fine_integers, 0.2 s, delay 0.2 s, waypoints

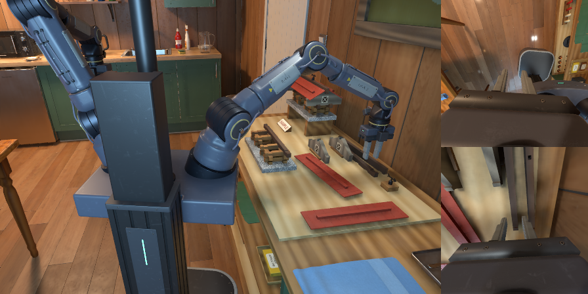R 269 -729 78, -1 0 -100, 26 -97 0, 32. L 316 326 283, 0 0 -100, 0 -100 0, 29. Base. Camera -772 -266 610, 89 10 -44, 10 -99 -1
26929,-72894,7758,-31122,-4086,79,3225,31629,32592,28328,-31408,35,-22,2903,0,0,0

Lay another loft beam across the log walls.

27005,-72965,7404,-31155,-4089,75,3225,31570,32583,28349,-31397,224,-28,2903,-34,-55,0
